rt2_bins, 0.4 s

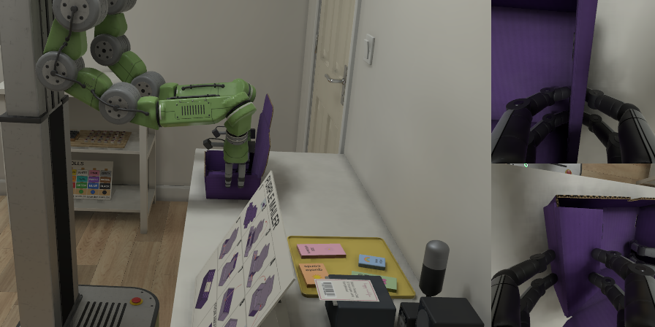R 474 -99 67, -1 41 -91, -4 91 41, 45, tips 18 -30 147, 18 31 147, -18 29 147, -18 -30 147. L 490 112 13, 3 0 -100, -11 99 -1, 6, tips 19 12 144, 18 -10 141, -18 -11 142, -18 10 144. Base. Camera 473 -1681 689, 2 94 -34, 100 0 5

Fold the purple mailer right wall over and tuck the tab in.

0 138 125 119 123 129 128 196 128 132 127 128 123 126 128 125 127 128 139 127 128 128 128 128 128 128 246 128 128 128 128 128 128 128 128 128 128 128 128 128 128 128
